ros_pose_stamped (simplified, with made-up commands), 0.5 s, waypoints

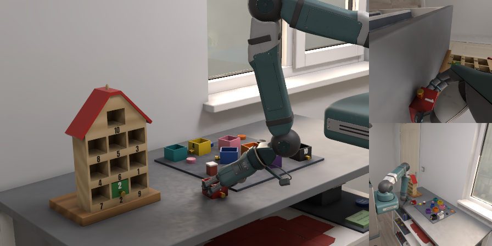R 440 251 27, 76 -12 -64, 13 99 -3, 47, tips 15 15 124, 21 77 125, 4 77 125. Base. Camera -755 1270 638, 77 -58 -26, -61 -79 -3
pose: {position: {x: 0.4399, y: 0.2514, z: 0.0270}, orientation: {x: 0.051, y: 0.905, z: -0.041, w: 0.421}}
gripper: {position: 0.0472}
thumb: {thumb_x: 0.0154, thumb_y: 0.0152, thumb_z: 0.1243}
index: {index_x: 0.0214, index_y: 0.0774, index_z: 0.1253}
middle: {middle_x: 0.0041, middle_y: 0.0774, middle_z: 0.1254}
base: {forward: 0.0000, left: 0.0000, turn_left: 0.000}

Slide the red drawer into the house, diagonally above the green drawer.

pose: {position: {x: 0.4426, y: 0.2992, z: 0.0756}, orientation: {x: 0.013, y: 0.906, z: -0.025, w: 0.422}}
gripper: {position: 0.0322}
thumb: {thumb_x: 0.0163, thumb_y: 0.0284, thumb_z: 0.1224}
index: {index_x: 0.0210, index_y: 0.0685, index_z: 0.1242}
middle: {middle_x: 0.0041, middle_y: 0.0718, middle_z: 0.1244}
base: {forward: 0.0001, left: 0.0000, turn_left: 0.000}
